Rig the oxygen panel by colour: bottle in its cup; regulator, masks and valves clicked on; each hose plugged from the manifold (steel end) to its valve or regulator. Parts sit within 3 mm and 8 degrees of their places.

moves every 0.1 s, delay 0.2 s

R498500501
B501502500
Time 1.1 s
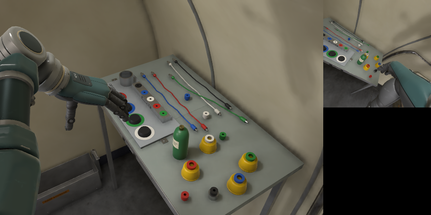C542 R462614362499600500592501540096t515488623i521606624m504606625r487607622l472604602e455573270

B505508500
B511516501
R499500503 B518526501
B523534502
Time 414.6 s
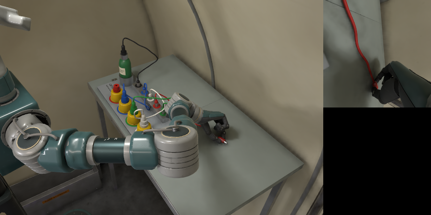C542 R553699420549573452571500571002t514535623i516560624m507544571r491541563l479539557e505628351

Rt504523490m500500497r500500497l501501498
Ri504477490m500500497l501501498
Rm500500497r500501497l500500498
hold
R499503499m500500497r500501498l500500498
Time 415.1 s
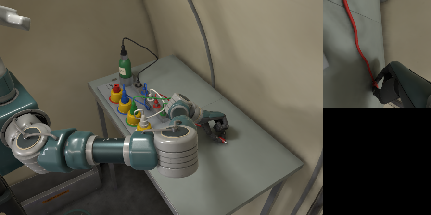C542 R553699420549573452571499571000t514536622i516559623m507544568r490541560l479540554e505628351

R498499499t504525490i502476489r500501498l500501498
R498495499
R498489499t506525490i502475489m500501499r499501499l500501499
R498483500t505518493i501481492m500501499r499501499l500501499
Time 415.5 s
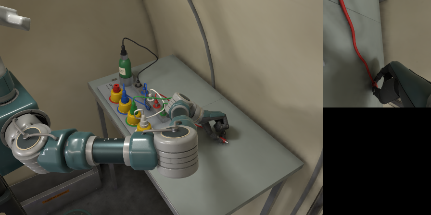C542 R554698420549573452571499571000t513536622i519559624m507544564r490542557l479540552e505628350

R498480500t505509497i500489496m500501498
R498484500i502490496m500501499r500501499
hold
Ri502490497
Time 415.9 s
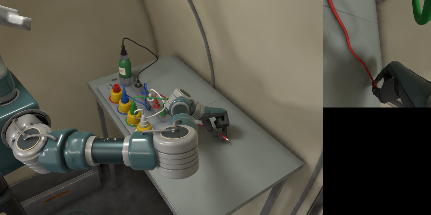C542 R553693420548573452571500571001t514536623i516559624m507545563r490543556l478542551e504626349

hold
hold
Rt500511497i501489496
hold
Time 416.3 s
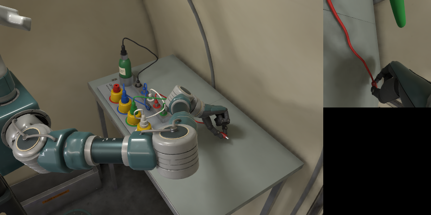C542 R553691420548573452571500571002t517535623i516559625m507546562r490543555l478542550e504625348

Rl501498503
hold
hold
Rl502498502
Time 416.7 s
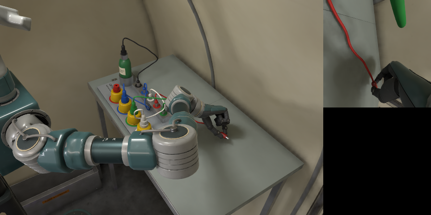C542 R553691420548573452571500571002t516535624i516559624m507546562r490543555l478541551e504625348

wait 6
R498487503502502500500
R497475506505504501500
R496464514508507502500
R495464520510510503500
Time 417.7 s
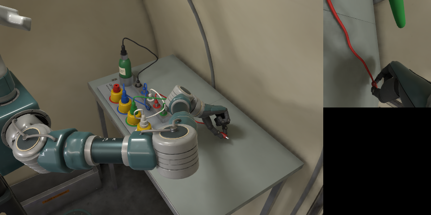C542 R553690420548573452571500570002t516535624i516559624m507546562r490543556l480538554e504624348

R494469528513511503500
R493477531514512503500e500490524
R492484532514513503500
R490487533515513503500
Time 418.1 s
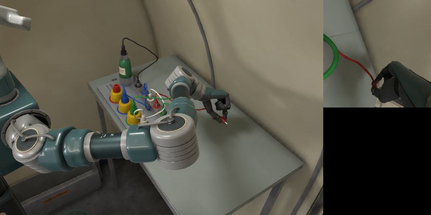C542 R552677428540581458579493560002t516535624i516559624m507546562r490543556l480538554e504620353

R488490532515513503500
R486490531515513504500
R485491530515513504500
R484491531515513503500
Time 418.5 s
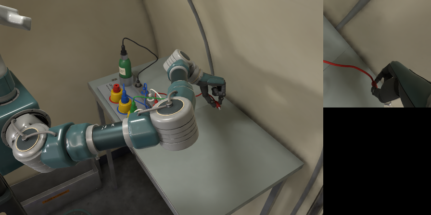C542 R548672441529590469589486543002t516535624i516559624m507546562r490543556l480538554e504618363

R483492530514513503500
R481493529514513503500
R479493527515513504500
R476493527515512504500
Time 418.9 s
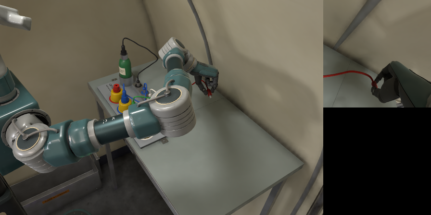C542 R542669455521596484596483522002t516535624i516559624m507546562r490543556l480538554e503618374

R472493527515512503500
R468494527515513503500
R464494525515513504500
R462494523515513504500
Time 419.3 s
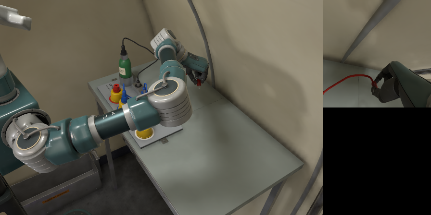C542 R533667466515599501599485501002t516535624i516559624m507546562r490543556l480538554e502618382

R461495521514513504500
R460496521514513504500
R460496521515513504500
R460495521515513503500
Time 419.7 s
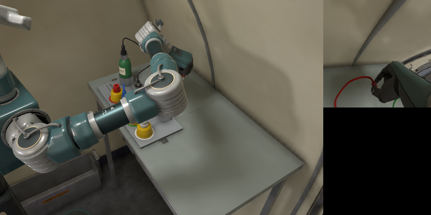C542 R519664477512597519598492481002t516535624i516559624m507546562r490543556l480538554e499619390

R460494519515513503500
R458494516514512504500e489498520
R458489503513510503500e490483509
R457484488510508502500e489466498
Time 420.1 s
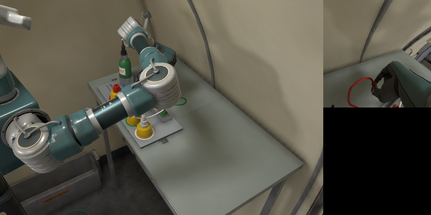C542 R503663487513592536593502462002t515535624i516559624m507546562r490543556l480538554e496620399

R458482473508507502500e489456488
R457487467506506502500e487456485
R453494470506506502500e483461492
R448502477506505502500e480471504
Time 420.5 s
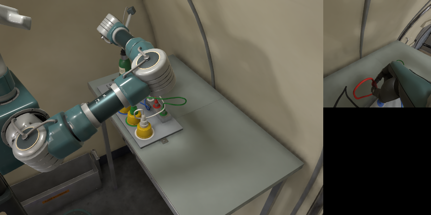C542 R487657484516586548587511452002t515535624i516559624m507546562r490543556l480538554e491608400

R446512490506505502500e479486519
R448521501505505502500
R457529508504505502500
R467533509504504502500
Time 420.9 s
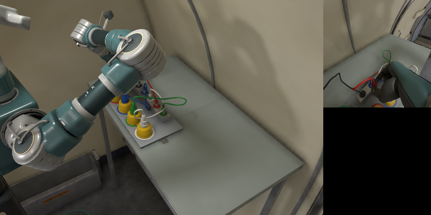C542 R467657476518581555583518447002t515535624i516559624m507546562r490543556l480538554e484596401

R480531506
R488525503
R495515500
hold
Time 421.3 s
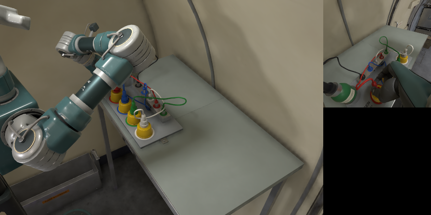C542 R453669479520579558579522443002t515535624i516559624m507546562r490543556l480538554e478601414

hold
hold
R501500499
R503502498
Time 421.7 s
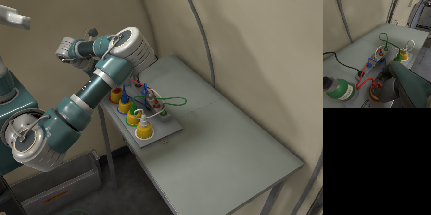C542 R452673479520579558579522443002t515535624i516559624m507546562r490543556l480538554e477603416

R502504497499500501500
R500505498
R499504500500500500500
hold
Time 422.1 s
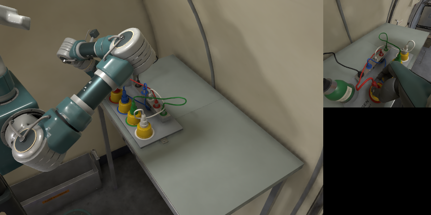C542 R453674479519579558579522443002t515535624i516559624m507546562r490543556l480538554e478604415

hold
hold
R498501499
R498502498500500499500
hold
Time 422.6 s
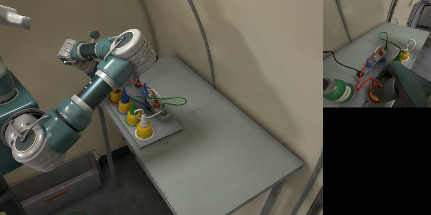C542 R453675479519579558579522443002t515535624i516559624m507546562r490543556l480538554e478604415

hold
hold
R500501500
R501500500
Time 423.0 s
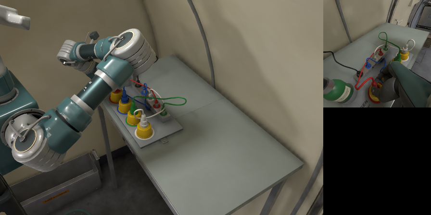C542 R453675478520579558579522443002t516535624i516559624m507546562r490543556l480538554e478604416

R502500500
hold
R500500500
R499500500
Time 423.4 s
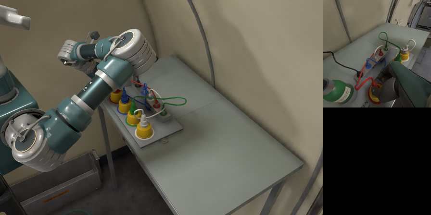C542 R454675478520579558579522443002t516535624i516559624m507546562r490543556l480538554e478604415

hold
hold
R498500502
R497501503
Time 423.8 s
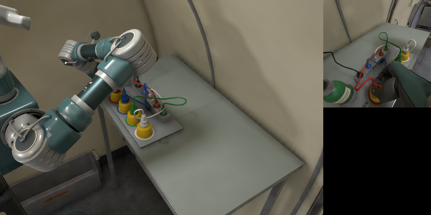C542 R454676478520579558579522443002t515535624i516559624m507546562r490543556l480538554e479604415

R497501501
R498501498
R499501497
R499501497
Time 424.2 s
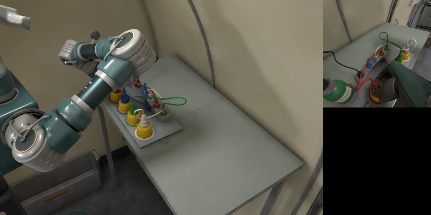C542 R454676479520579558579522443002t515535624i516559624m507546562r490543556l480538554e478605416

R499500499
R500500501
R500500502
hold
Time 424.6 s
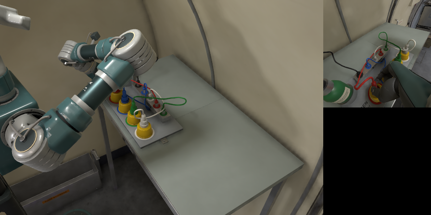C542 R454676478520579558579522443002t516535624i516559624m507546562r490543556l480538554e478605415

hold
hold
hold
R497501499501500494500
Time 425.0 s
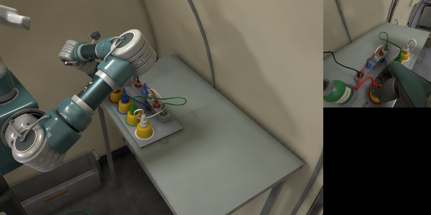C542 R454676479520579558579522443002t516535624i516559624m507546562r490543556l480538554e478605415

R495501499502500487500e485502516
R492501499503500483500e484509521
R492502500503500482500e486516522
R493502499503500483500e487519521
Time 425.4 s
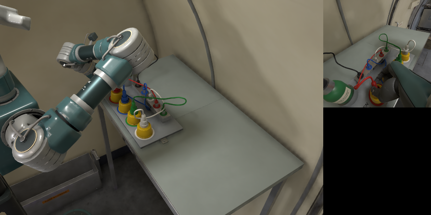C542 R454676478526577559581516443002t516535624i516559624m507546562r490543556l480538554e476604418

R494502499503500484500e488519519
R495501499503500489500e493513512
R497501500
hold
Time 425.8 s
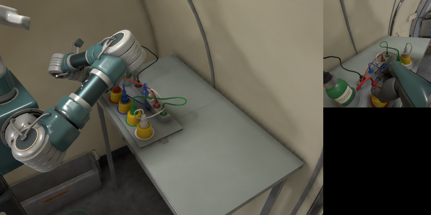C542 R452676478543567561583498444002t516535624i516559624m507546562r490543556l480538554e470611426

hold
hold
R500502500
R500503499e503505500
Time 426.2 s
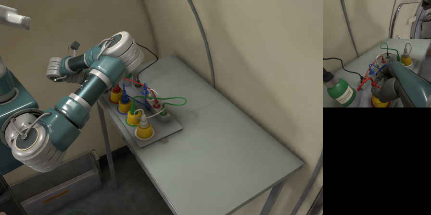C542 R452676478546564562582495444002t516535624i516559624m507546562r490543556l480538554e469613428

R499505499
R498506499
R498507500
R498507500
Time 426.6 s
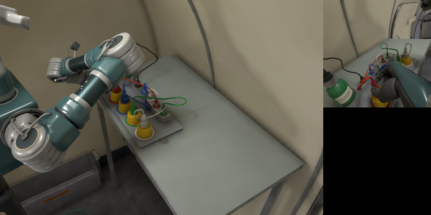C542 R452677478546564562582495444002t517535624i516559624m507546562r490543556l480538554e470614428

R499507501
R501506501
hold
R499504501
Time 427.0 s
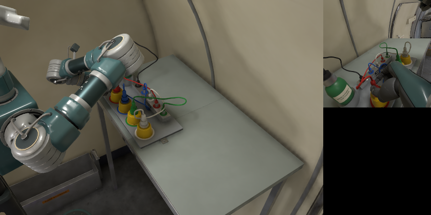C542 R452678478546563562582495444001t519536623i516558624m507546562r490543556l480538554e470615428

R498500500
R499497500
R500495501
R499495501
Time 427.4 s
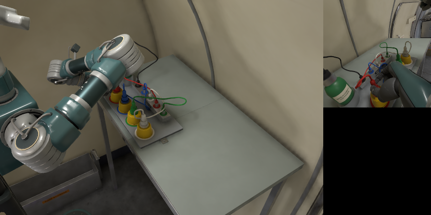C542 R452678478546564562582495444001t519536623i516558624m507546562r490543556l480538554e470615428

R499496500
hold
hold
hold
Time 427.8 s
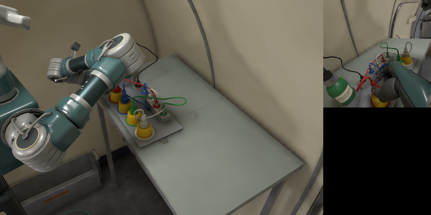C542 R452677479546564562583496444001t516536623i516559624m507546562r490543556l480538554e470614428

R499502498
R499505499
R499507499
R499508499
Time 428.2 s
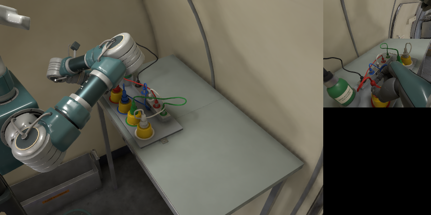C542 R452677478546564562582496444001t516536623i516558624m507546562r490543556l480538554e470614428

R499507500
R498506502
R499505502
hold
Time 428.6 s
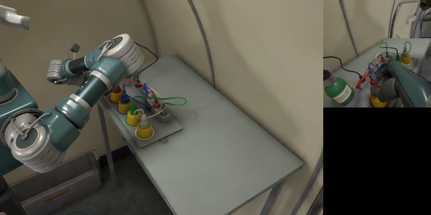C542 R452678478546563562582495443000t519536623i516558624m507546562r490543556l480538554e470615428

R499500500
R499497500
R499497500
hold
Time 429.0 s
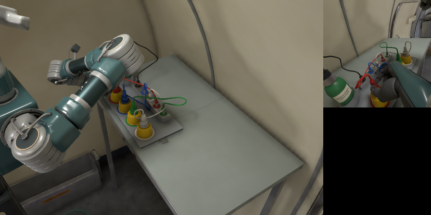C542 R452678478546564562582495443000t519537623i516558624m507546562r490543556l480538554e470615428

hold
hold
hold
Rt500505498i501495498l500500501
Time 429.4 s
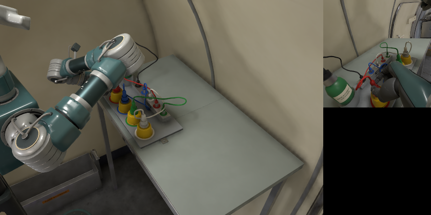C542 R452678478546564562582495444001t517536623i516558624m507546562r490543556l480538554e470614428

Rt501500500i500499500l500500501
Rt500499500i500501500l501500500
Rt500499500i500502500l501500500
R500499500t500498500i500502500
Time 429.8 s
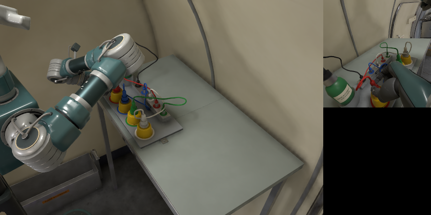C542 R452678478546564562582495444002t517536623i516559624m507546562r490543556l479538554e470614428

Rt500499500
hold
R499499499i500499500
R499497500496499502500
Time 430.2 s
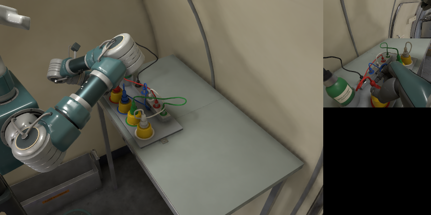C542 R452678478546564562582495444005t517533624i516561624m507546562r490543556l480538554e470614428

R500494501491497506500e513503491
R501492501487496509500t500498500i500501500m500500502r500499502l500500501e521507487
R503492501486495510500e519507487
R502492502486495509500t499497500l500500501e513500489
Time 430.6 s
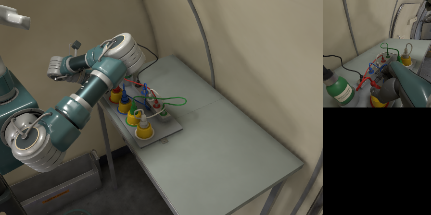C542 R452677478542569559584495445005t517533624i516561624m507546562r490543556l480538554e472614427

R501492503485495509500i500502501m500497504r500500502l500501503e508493490
R501492503484495509500t498498501i499502501m499499504r500498507e502485491
R502492503483495509500i499502501m499499507r500498506l500501503e498480492
R501493503484496509500m499500506r500500504e495479494
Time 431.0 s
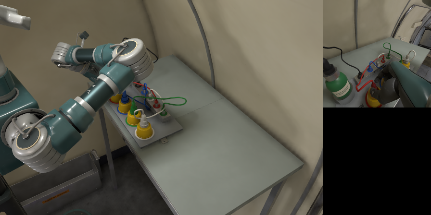C542 R452674479528584546588497452008t516531624i516562625m507545564r490542558l479538556e477614422

R501494503485496508500i500501500m500500505r500500502l500500502e495485497
R500496503485496508500m500500503r500500502
R501498503483496507500m500500502
R500499502486497506500m500500502
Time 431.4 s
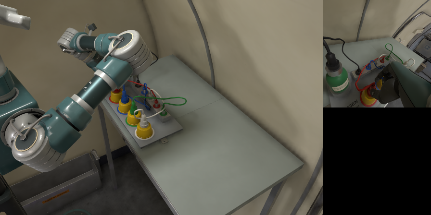C542 R453672479513595528591499458010t515529625i515564626m506543572r490541564l478539559e476607419

R499500501493498503500r500500501
hold
hold
hold
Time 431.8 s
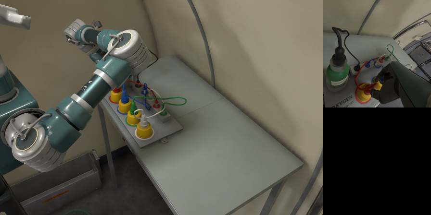C542 R453671480504599511592500462010t515529625i515565625m506543574r490541565l478539560e475608421

hold
hold
R500500499
hold
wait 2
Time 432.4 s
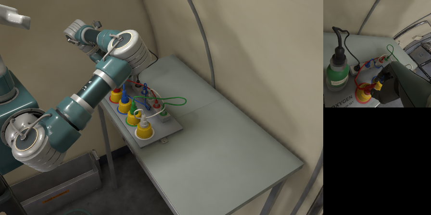C542 R453671480504599511593500462010t515529625i515565625m506543574r490541566l478539560e475608420

R499500502t500504500i500497500
R500500504t500506500i500495500
Rt500506500i500495500
R499500501t500506500i500494500
R499500500t500506500i501494500
